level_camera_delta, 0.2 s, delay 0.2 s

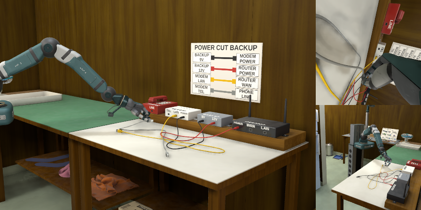R -51 381 1757, 67 53 -51, 58 5 82, 1, tips 14 34 125, 16 55 126, 6 45 64. Base. Camera 453, 0 17 99, 100 1 0

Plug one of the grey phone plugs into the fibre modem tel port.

R508503524452468504499t501513496i502488496m500500499 B500500500
